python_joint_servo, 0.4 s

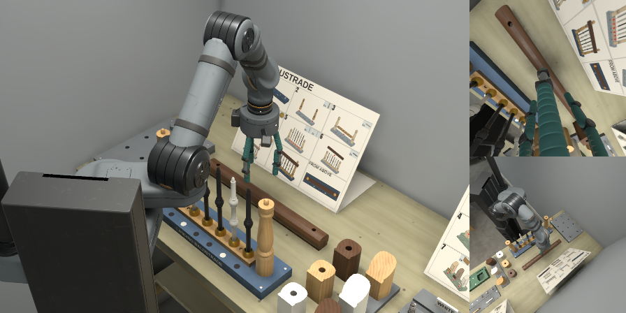R joints 83 -61 41 106 -9 39 -91, 420 -292 992, -1 1 -100, 85 -53 -2, 80. Torso joints 895. Base. Camera -885 -385 2083, 78 9 -63, 11 -99 -1
arm.servo_j([1.446, -1.059, 0.723, 1.850, -0.159, 0.679, -1.591])
arm.gripper.move(0.080)
torso.move(0.895)
base.move(0.000, 0.000, 0.000)

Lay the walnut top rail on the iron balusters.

arm.servo_j([1.454, -1.015, 0.864, 1.803, -0.132, 0.558, -1.461])
